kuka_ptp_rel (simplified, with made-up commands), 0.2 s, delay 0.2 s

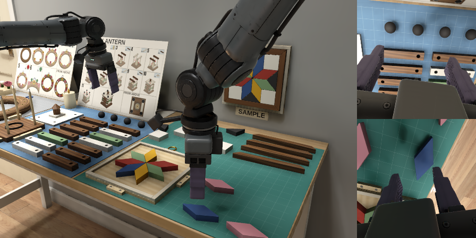R joints -37 73 -48 119 -5 -43 145, 35 -347 868, -1 0 -100, -89 -46 1, 48. L joints -22 7 -12 118 -4 -86 11, 326 186 940, 16 -2 -99, -11 -99 0, 94. Torso joints 788. Base. Camera -453 -603 1219, 80 49 -35, 52 -85 -1

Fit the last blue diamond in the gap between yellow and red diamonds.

R: PTP_REL {A1 -0.12, A2 0.17, A3 0.00, A4 -0.24, A5 0.06, A6 0.54, A7 0.52}
